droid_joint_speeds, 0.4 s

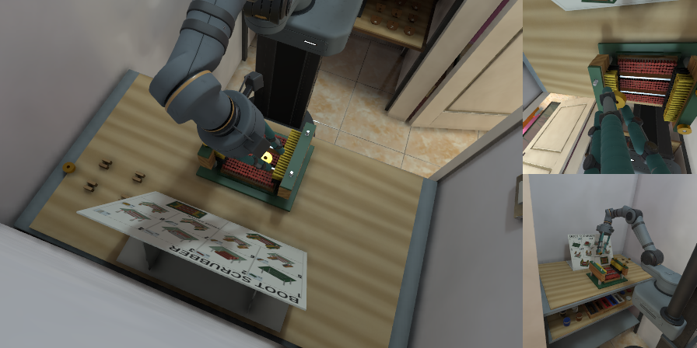R joints 4 -10 38 66 -15 113 -72, 566 133 217, -30 35 -89, 55 -70 -46, 35. Torso joints 759. Base. Camera 887 208 838, -40 -11 -91, -37 93 5

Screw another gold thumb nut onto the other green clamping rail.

[-0.11, -0.06, 0.53, -0.73, -0.20, 0.57, -0.63, 0.77, 0.000, 0.000, 0.000, 0.000]
